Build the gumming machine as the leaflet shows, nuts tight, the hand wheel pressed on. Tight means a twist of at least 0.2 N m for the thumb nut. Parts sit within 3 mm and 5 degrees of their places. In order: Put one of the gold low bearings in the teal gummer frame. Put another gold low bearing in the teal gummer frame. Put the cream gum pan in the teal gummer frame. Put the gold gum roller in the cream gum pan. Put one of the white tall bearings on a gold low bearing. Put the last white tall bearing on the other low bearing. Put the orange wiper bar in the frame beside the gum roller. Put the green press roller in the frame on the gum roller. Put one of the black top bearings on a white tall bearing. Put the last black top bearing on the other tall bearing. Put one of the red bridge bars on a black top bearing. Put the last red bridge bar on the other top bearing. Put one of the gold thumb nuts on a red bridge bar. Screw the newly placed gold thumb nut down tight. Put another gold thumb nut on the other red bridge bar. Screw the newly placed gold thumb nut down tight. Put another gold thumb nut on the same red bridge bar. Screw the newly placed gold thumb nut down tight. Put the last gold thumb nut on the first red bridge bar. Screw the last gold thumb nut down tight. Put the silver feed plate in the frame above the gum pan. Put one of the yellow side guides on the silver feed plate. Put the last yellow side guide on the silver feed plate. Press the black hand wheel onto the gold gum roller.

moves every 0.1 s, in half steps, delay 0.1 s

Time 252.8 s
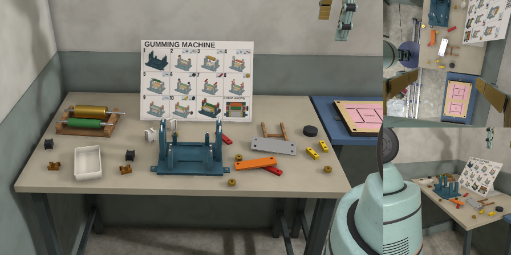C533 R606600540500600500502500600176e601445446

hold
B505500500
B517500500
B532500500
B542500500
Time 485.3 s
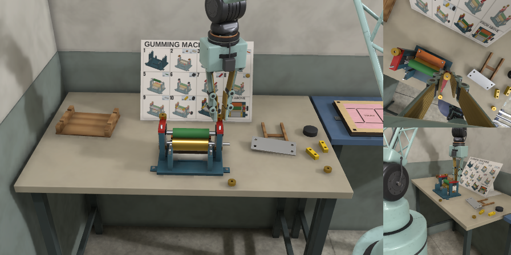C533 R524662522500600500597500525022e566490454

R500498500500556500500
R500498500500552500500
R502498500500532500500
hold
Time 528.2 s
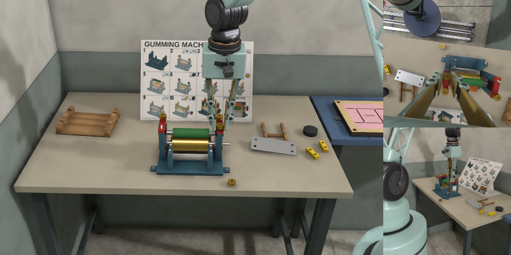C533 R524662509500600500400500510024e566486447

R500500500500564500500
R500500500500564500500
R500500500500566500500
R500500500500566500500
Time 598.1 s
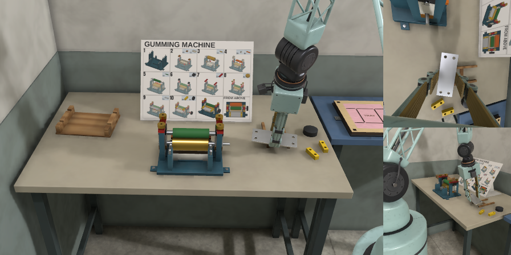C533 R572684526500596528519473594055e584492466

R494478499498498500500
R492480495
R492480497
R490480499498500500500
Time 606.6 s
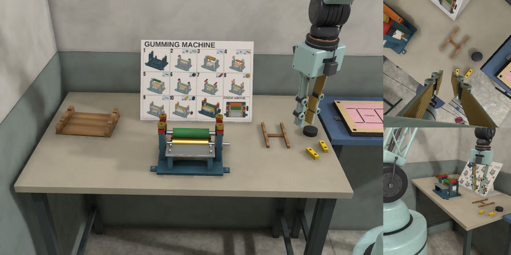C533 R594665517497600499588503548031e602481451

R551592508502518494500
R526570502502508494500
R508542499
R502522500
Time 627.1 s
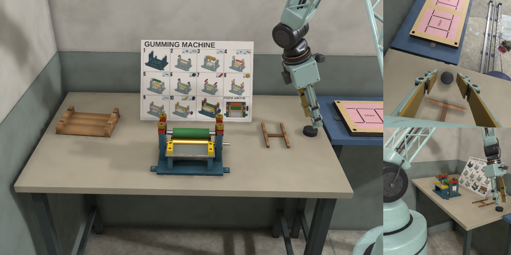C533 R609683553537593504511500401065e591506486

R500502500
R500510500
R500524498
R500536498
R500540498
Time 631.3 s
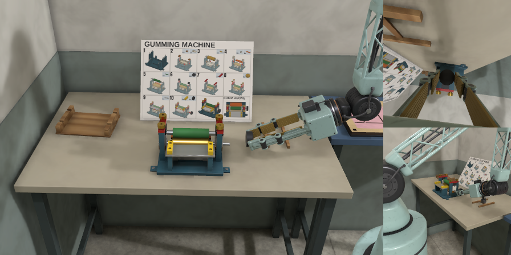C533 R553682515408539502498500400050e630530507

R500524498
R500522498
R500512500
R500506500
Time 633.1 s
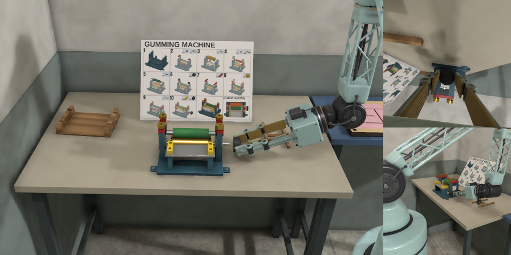C533 R543687515408538501499500400050e621537513

hold
hold
hold
hold
hold
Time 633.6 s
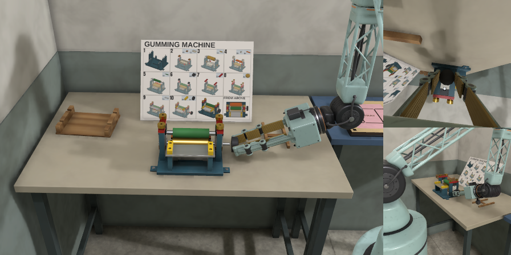C533 R542687515407538502498500400050e620537513

R498500502
R494500501
R490500499
R490500499
R490498499
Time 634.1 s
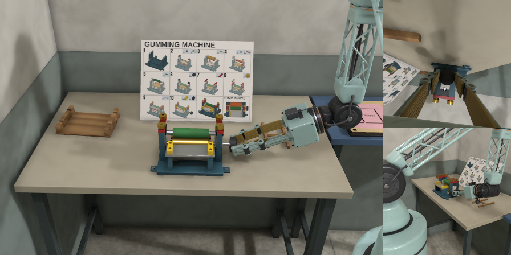C533 R541687515407538502498500400050e619537514

R490500501
R490500501
R492500501
R490500499
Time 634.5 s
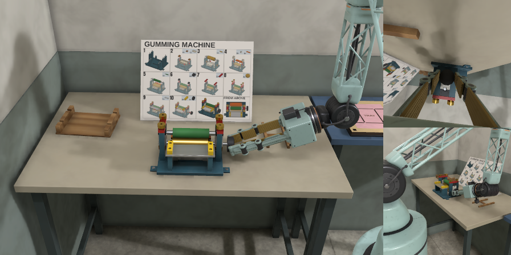C533 R539687515407538501498500400050e617537513

R488500499
R490500501
R490500501
R488502501
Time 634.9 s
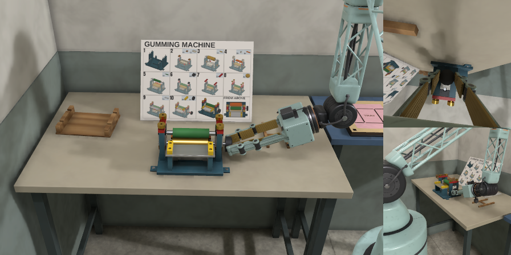C533 R537687515408538501498500400050e615537513

R500500500
hold
hold
hold
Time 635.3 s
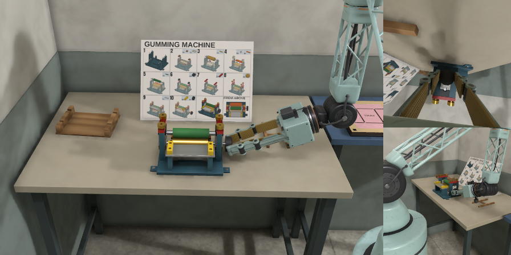C533 R537687515408538501498500400050e615537513

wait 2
R502500500
R506500501
R508500501
R508500501
R506500501
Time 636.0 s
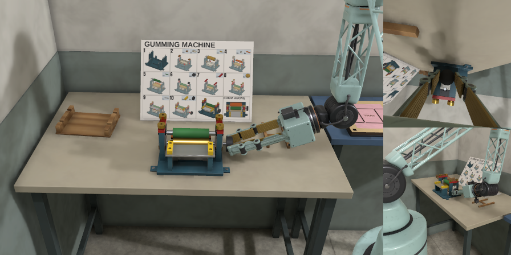C533 R538687515407538502498500400050e616537513

hold
hold
R500500500
R496500500500500500514
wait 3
R498502500
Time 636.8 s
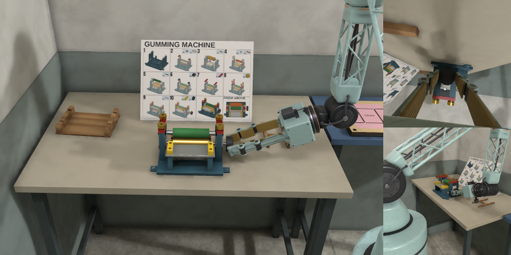C533 R538687515407538502498500400063e616537513

hold
R500500500
R510498501
R520496500500500500506
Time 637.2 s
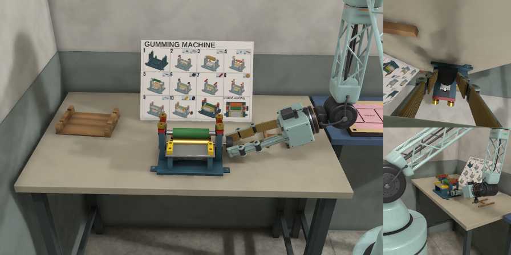C533 R537687515407538502498500400064e616537514

R532490499
R540480499500500500516
R544464500
R540448499500500500511
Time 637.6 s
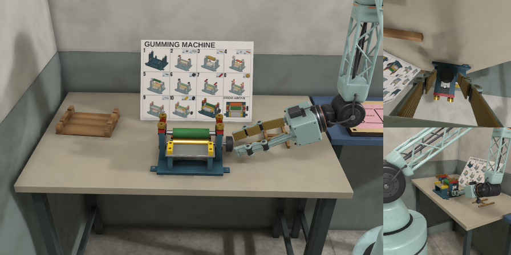C533 R544685515407538502498500400079e622535512

R532434499
R522426500500498500500
R512428501
R506434501
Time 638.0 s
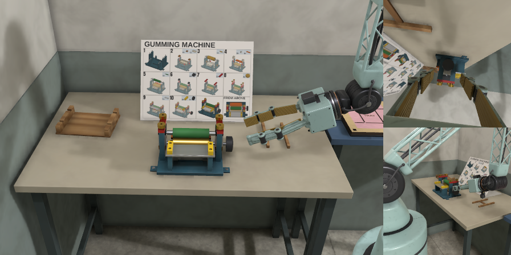C533 R551671515408538502498501400090e628521501

R502448500
R500462500
R500476500
R500484498
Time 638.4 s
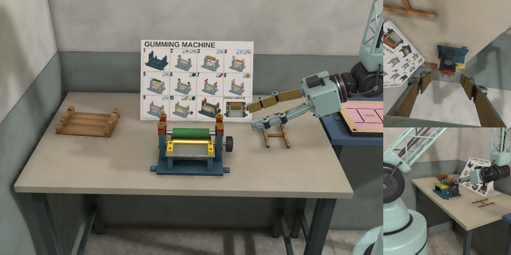C533 R552659515408539502498500400090e627510491

R500494500
hold
hold
hold
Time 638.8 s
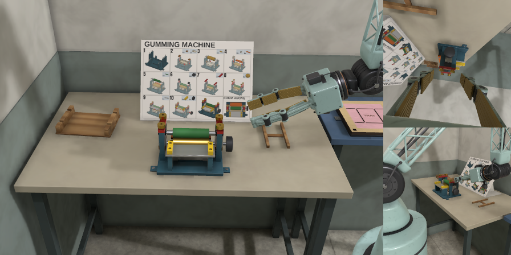C533 R552657515408538502498500400090e628509490

hold
hold
hold
hold
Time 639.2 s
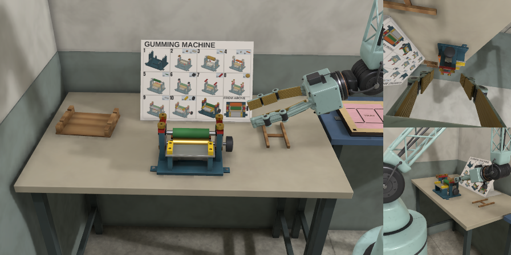C533 R552657515407538502498500400090e628509490

hold
hold
hold
hold
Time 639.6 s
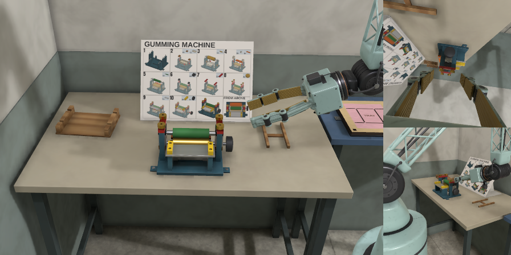C533 R552657515407538502498500400090e628509490

done
